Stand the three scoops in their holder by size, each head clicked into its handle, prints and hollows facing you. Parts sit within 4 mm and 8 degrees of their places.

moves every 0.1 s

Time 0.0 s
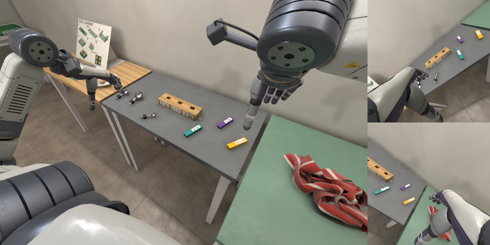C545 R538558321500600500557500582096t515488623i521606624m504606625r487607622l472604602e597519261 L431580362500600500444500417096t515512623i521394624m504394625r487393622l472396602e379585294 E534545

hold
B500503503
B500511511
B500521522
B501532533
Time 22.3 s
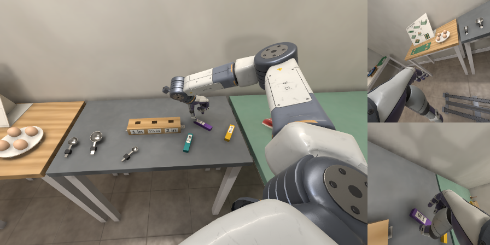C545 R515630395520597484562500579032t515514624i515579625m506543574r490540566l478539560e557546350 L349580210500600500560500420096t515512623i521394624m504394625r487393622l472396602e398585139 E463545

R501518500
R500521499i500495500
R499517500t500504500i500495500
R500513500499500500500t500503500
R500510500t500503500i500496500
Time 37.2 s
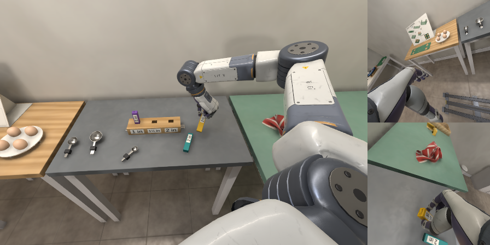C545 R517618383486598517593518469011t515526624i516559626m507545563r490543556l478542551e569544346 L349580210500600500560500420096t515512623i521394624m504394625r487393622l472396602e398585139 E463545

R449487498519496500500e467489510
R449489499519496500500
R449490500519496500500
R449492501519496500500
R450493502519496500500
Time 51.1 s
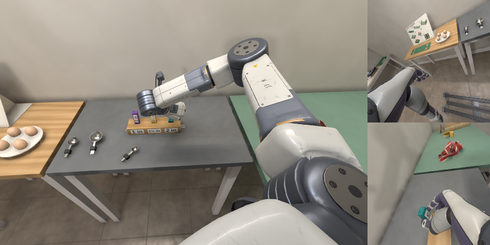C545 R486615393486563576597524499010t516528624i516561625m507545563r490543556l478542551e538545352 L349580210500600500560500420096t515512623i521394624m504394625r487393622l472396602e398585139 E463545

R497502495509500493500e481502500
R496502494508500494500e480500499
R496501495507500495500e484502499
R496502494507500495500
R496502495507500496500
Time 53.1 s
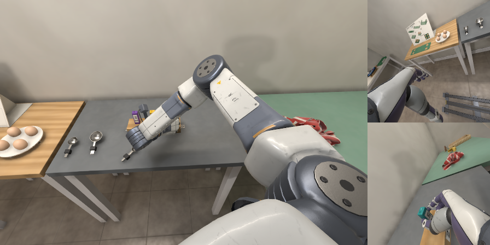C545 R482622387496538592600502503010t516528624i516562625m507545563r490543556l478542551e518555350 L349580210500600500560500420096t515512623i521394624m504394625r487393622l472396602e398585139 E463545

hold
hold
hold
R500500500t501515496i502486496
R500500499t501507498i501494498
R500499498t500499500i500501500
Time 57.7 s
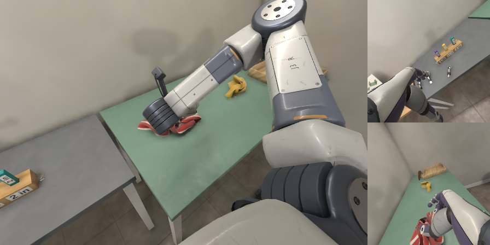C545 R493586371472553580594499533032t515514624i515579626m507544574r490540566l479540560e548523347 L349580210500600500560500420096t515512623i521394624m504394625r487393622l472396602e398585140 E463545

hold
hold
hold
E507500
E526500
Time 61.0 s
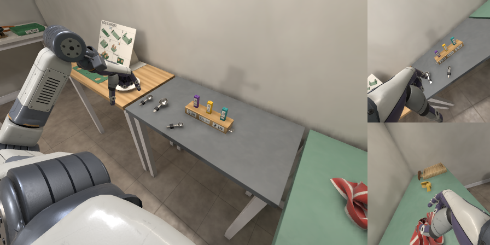C545 R634586263572553544553499415032t515514624i515579626m507544574r490540566l479540560e622523205 L446581369500600500437500422062t515506624i515402625m506457575r490460567l479461561e387585305 E540545

L515517506501491503500t500486501i500513501
L522522508501487504500t500488500i500513500l500500499
L527526508501485504500t500487500i500513500
L530527508501484504500t500498500i500501500
L531528509502483504500t500490500i500508500m500500498r500500499l500500499
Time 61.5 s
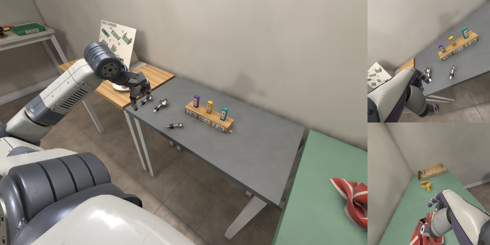C545 R634586263572553544553499415032t515514624i515579626m507544574r490540566l479540560e622523205 L458593373493600500458497409040t515492625i515415625m506457575r490460566l479461560e386579309 E540545

L532529510502483504500t500496500i500504500m500500499r500501500l501500500
L530530510501483504500t500497500r500501500l501500500
L528532511501482505500t500497500i500505500r500500501
L525533513502482505500t501486498i501515498m500500498r500499498l500500498
L523533514502482504500t500497500i500503500m500500501r500499500l499500500e546425545
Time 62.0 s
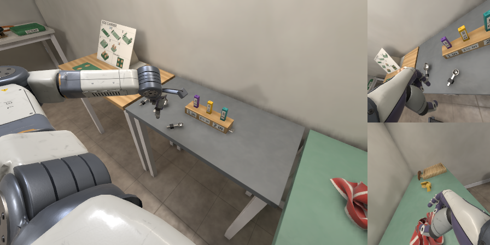C545 R634586263572553544553499415032t515514624i515579626m507544574r490540566l479540560e622523205 L472610379484599499488497401020t516479624i516430625m506457573r490460565l479461559e395550329 E540545

L521533515502483504500t500503500i499494500e558441542
L520533514501484504500r500500501l500500501e563460537
L517530514501486503500e561472529
L513526513501487502500e557482522
L510520511501489502500e548487515
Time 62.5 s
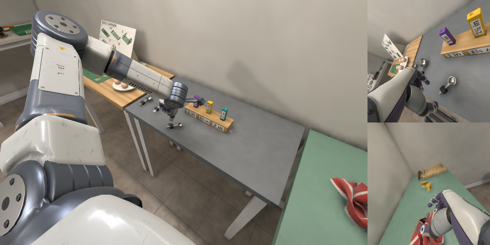C545 R634586263572553544553499415032t515514624i515579626m507544574r490540566l479540560e622523205 L480626386478597496515499401031t515485624i515421625m506457574r490460566l478461559e426530346 E540545

L508517508501491502500e541491511
L505512505501494502500e530495507
L502505503e514497503
L500501501500500500500e503499500
hold
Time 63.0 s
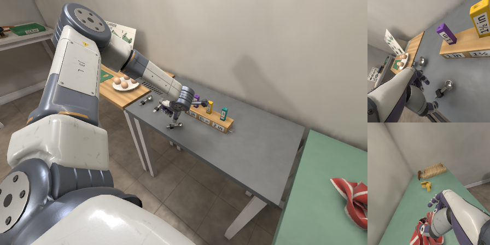C545 R634586263572553544553499415032t515514624i515579626m507544574r490540566l479540560e622523205 L482630388477597495522500402031t515485624i515421625m506457574r490460566l478461559e439527349 E540545

hold
hold
hold
L500509500t500494500i500505500
L500517500
L500520500t500494500i500505500
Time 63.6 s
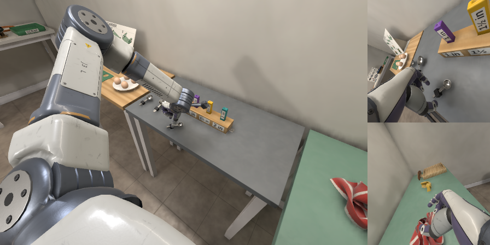C545 R634586263572553544553499415032t515514624i515579626m507544574r490540566l479540560e622523205 L482633388477597495521500402025t515481624i515424625m506457574r490460566l478461559e440529350 E540545

L500517500t500496500i500504500
L500514500t500496500i500504500
L500510500i500504500
L500506500t500496500i500504500
Lt500496500i500504500
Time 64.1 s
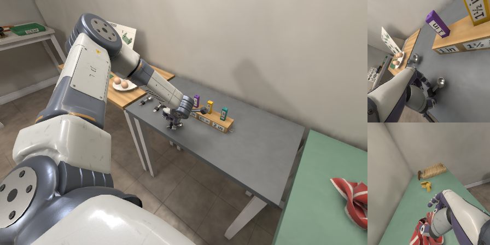C545 R634586263572553544553499415032t515514624i515579626m507544574r490540566l479540560e622523205 L482639388477597495521500402017t515476624i515430625m506457574r490460566l478461559e443532352 E540545

Lt500496500i500504500
Lt500496500i500504500
Lt500496500i500505500
Lt499496500i500505500
Lt499496500i500505500
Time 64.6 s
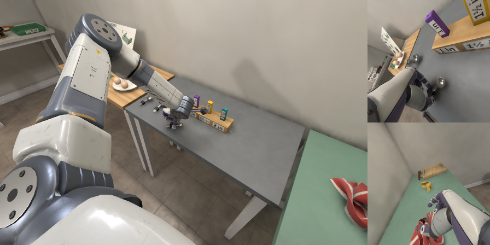C545 R634586263572553544553499415032t515514624i515579626m507544574r490540566l479540560e622523205 L482640388477597495521500402009t515470625i515435626m506457574r490460566l478461559e443532352 E540545

Lt500498499i500502499
Lt501492498i501508498m500500498r500500498l500500499
Lt502487496i502513496m500500497r500500497l501500497
Lt502485495i503515495m500500497
L498494499500499499500t501484495i502515495m500500497r500500497l501499497
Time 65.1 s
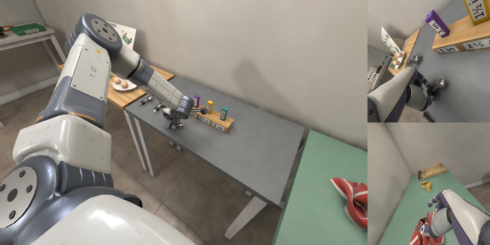C545 R634586263572553544553499415032t515514624i515579626m507544574r490540566l479540560e622523205 L482640388477597495521500402007t516469624i516437625m506457572r490460563l479461557e443532352 E540545

L494485497501499498500m500500497r500500497e493484495
L488473495502497496500m500500497l500500498e482477490
L483464493504495492500t502484495m500500497r500500497l500500498e462479484
L479459492505492488500
L477457492506491486500m500500497r500499497l500499498
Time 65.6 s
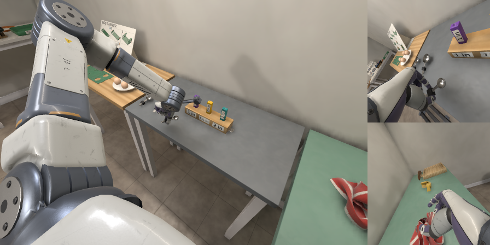C545 R634586263572553545553499415032t515514624i515579626m507544574r490540566l479540560e622523205 L476625385488599499529502404007t515469624i515437625m506456568r490460559l479460554e427524345 E540545

L479461492505491487500
L483470494504493490500m500500497r500499498l500499498
L486477496503495493500
L488479497503495493500e468517479
L488479497503495493500m500499498r499499499l500499499e473507479
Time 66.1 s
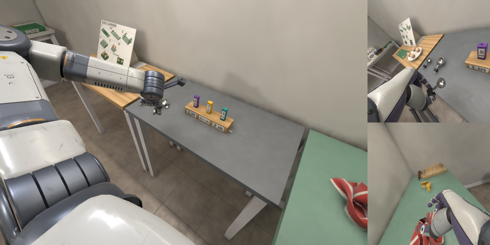C545 R634586263572553545553499415032t515514624i515579626m507544574r490540566l479540560e622523205 L468611383505600505540503408007t515469624i515437625m506456564r490459557l478459552e401532332 E540545

L487479498504495493500e482492480
L487478498504495493500e489478480
L487478498503495493500
L488477503503494492500
L491475512505492489500
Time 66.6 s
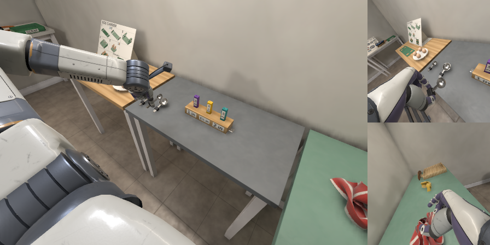C545 R634586263572553545553499415032t515514624i515579626m507544574r490540566l479540560e622523205 L462600382518598512548502412007t515469624i515437625m506455562r490458556l478458551e395522321 E540545

L501480521506491486500
L518495526506491485500
L529507527506491486500
L530511523506492488500
L525510518505493490500
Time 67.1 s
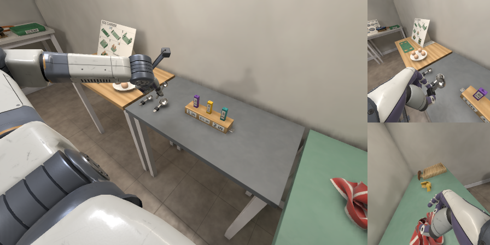C545 R634586263572553544553499415032t515514624i515579626m507544574r490540566l479540560e622523205 L470595394537589526561498421007t515469624i515437625m506455562r490458556l478458551e394540327 E540545

L524509516505493490500e513591513
L531511518506492488500e528591512
L540512521507491486500e539578512
L543514522507490485500e545564510
L543513521507490486500e545549509
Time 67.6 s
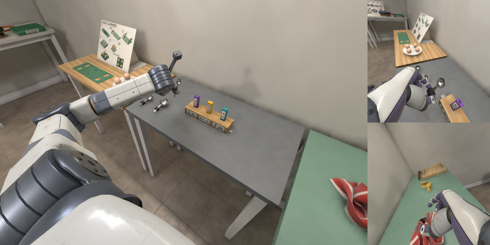C545 R634586263572553544553499415032t515514624i515579626m507544574r490540566l479540560e622523205 L489601405552575542572489431007t515469624i515437625m506455562r490458556l478458551e409582333 E540545

L540511519507491486500
L535509517506492487500
L530508514505493489500
L526507512505494491500
L523506510504495492500
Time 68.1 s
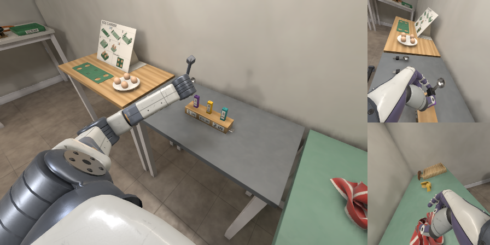C545 R634586263572553544553499415032t515514624i515579626m507544574r490540566l479540560e622523205 L506605414559559555577480439007t515469624i515437625m506455562r490458556l478458551e429598335 E540545

L518505508503496494500
L510503504
L503501501501499499500
hold
hold
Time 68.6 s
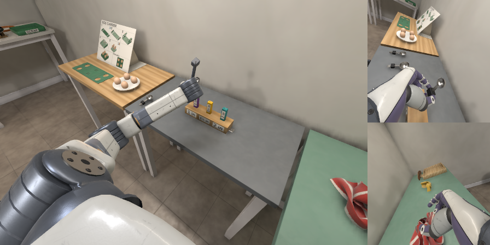C545 R634586263572553544553499415032t515514624i515579626m507544574r490540566l479540560e622523205 L512606417560553560578477442007t515469624i515437625m506455562r490458556l478458551e435601335 E540545

hold
L499502500
L499504500501499500500
L499506500
L500506500
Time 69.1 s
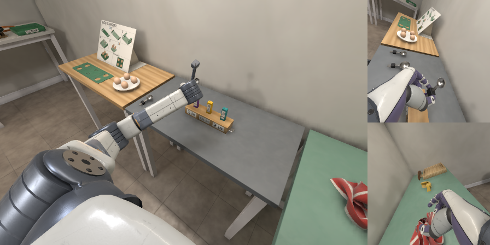C545 R634586263572553544553499415032t515514624i515579626m507544574r490540566l479540560e622523205 L512608417559552561579477443007t515469624i515437625m506455562r490458556l478458551e434601334 E540545

L500505501
L500503502501500500500
L500501504502500500500e498498501
L499501505505500500500
L499502504508499500500
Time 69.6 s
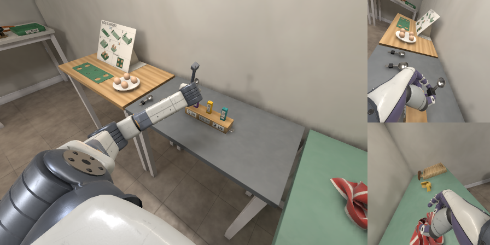C545 R634586263572553544553499415032t515514624i515579626m507544574r490540566l479540560e622523205 L512609418560550563579479442007t516469624i515437625m506455562r490458556l478458551e434601334 E540545

L499504500512499501500
L500505496516500501500
L500506494516500501500
L501506494514500501500
L501505495512500501500
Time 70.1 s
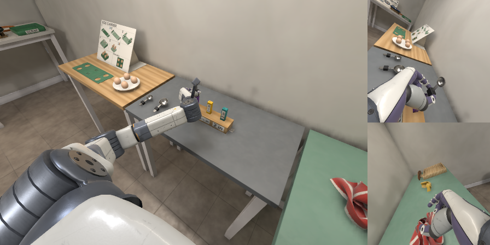C545 R634586263572553545553499415032t515514624i515579626m507544574r490540566l479540560e622523205 L511610417558533574579496439007t517469624i515437625m506455562r490458556l478458551e431606330 E540545

L501505495509500502500t499485495r500499499e500511489
L501505494507500503500e502511489
L501504495504500503500e502509492
hold
hold
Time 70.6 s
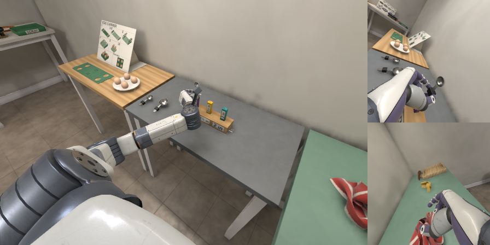C545 R634586263572553545553499415032t515514624i515579626m507544574r490540566l479540560e622523205 L512611415558528577579505439007t517469624i515437625m506455562r490457556l478458551e432610326 E540545

hold
L500503500500500500500t499479493i504521493m500500501
L500506500501500501500t500473490i505526489
L500508500501500502500t500473489i505527488
L500510500500500503500
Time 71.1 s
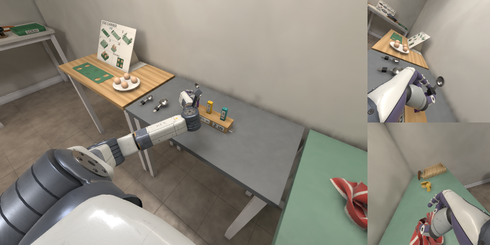C545 R634586263572553545553499415032t515514624i515579626m507544574r490540566l479540560e622523205 L512612415557527577579507439006t517468624i515438625m506455563r490457556l478458551e432610326 E540545

L500509501502500504500m500499500
L501510500504500506500
L501511500504500506500
L500512501502500505500
L500513501501500504500t496474489
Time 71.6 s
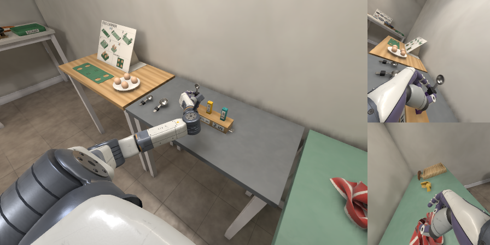C545 R634586263572553545553499415032t515514624i515579626m507544574r490540566l479540560e622523206 L512614415555526579578517440006t520467624i515437625m507455563r490457556l478458551e432611326 E540545

L500514501
L500513501499500502500
L500514501499500502500
L500515502
L500516502t498474490
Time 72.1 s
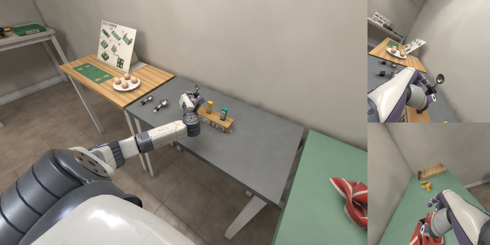C545 R634586263572553545553499415032t515514624i515579626m507544574r490540566l479540560e622523206 L512615415555525580578520440006t521467623i515437625m507455563r490457556l478458551e433612326 E540545

hold
hold
hold
hold
L500509502494500497500
L500507502491500492500
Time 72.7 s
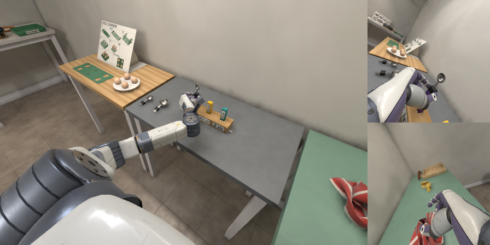C545 R634586263572553545553499415032t515514624i515579626m507544574r490540566l479540560e622523206 L512615415555526579578518440005t524466624i515437625m507455563r490457556l478458551e432612325 E540545

L500504502490500490500e504508493
L500502502491500491500e505508493
L500497501493500494500
L500494501
L500494501
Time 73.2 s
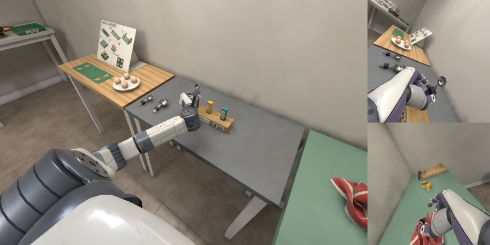C545 R634586263572553544553499415032t515514624i515579626m507544574r490540566l479540560e622523205 L512614414559528576579501438006t519467624i515437625m507455563r490457556l478458551e433613323 E540545

Lt501473489
hold
hold
hold
L500503500
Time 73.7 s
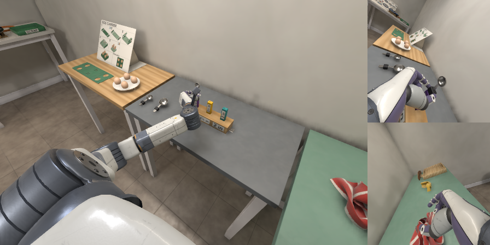C545 R634586263572553544553499415032t515514624i515579626m507544574r490540566l479540560e622523205 L512613415559528576579501439006t519467624i515437625m507455563r490457556l478458551e433613323 E540545

L500505500
Lt502473489i505527489
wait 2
L500500499t501486495i502514495
Lt499500500i500501500
L499499498t500502500i500498500
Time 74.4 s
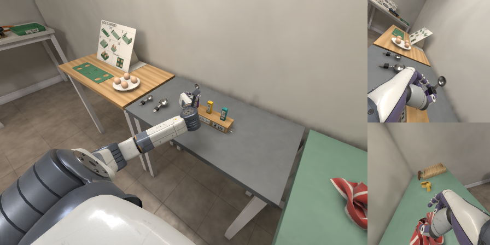C545 R634586263572553544553499415032t515514624i515579626m507544574r490540566l479540560e622523205 L512614414559528576579501439007t519468624i515436625m507455563r490457556l478458551e433614322 E540545

L497498496t500504500i500496500
L494496493t499511500i500490500m500500502r500501502l500501501
L490495490t497518500i500484500m500503504r500502506l501503503
L484496490497500502500t497514500i500489500m500500506r500501504l500501504e482493499
L479498493493500505500t497507500m500500506r500503504l500501503e478488502
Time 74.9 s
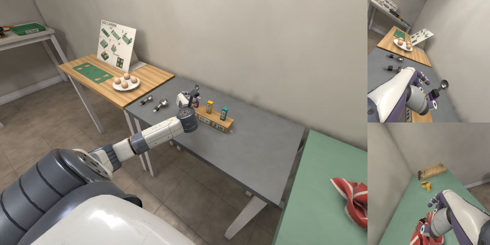C545 R634586263572553545553499415032t515514624i515579626m507544574r490540566l479540560e622523205 L509613411559529576579500439028t517482625i515422626m507456566r490459559l478460553e428612321 E540545

L476499498490500508500m500500506r500501505l501501505e479484506
L476502502487500510500m500501505e482482508
L476503504486500511500r500499503l501500504e484480510
L475503506485500511500r500500502l500500502
L475504506485500512500r500500501
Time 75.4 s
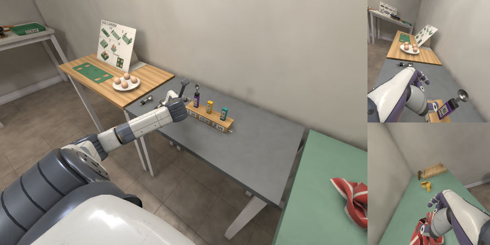C545 R634586263572553545553499415032t515514624i515579626m507544574r490540566l479540560e622523205 L494614411551555566579500439032t515486625i515420626m507456574r490460565l479461559e419603325 E540545

L476505507485500512500
L476505508485500512500
L476506508485500512500
L476506508485500512500
L477507508485500511500
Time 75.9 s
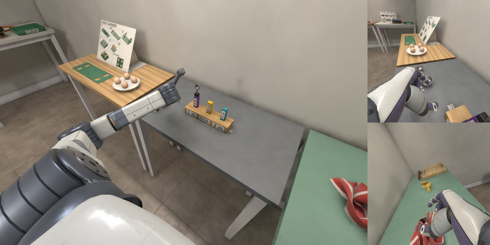C545 R634586263572553544553499415032t515514624i515579626m507544574r490540566l479540560e622523205 L481618414536580548579501438032t515486625i515420626m507456574r490460566l479461560e416595330 E540545

L477507509485500511500e502486511
L477507509485500512500
L477508509485500512500
L478509509485500511500
L479509509486500511500
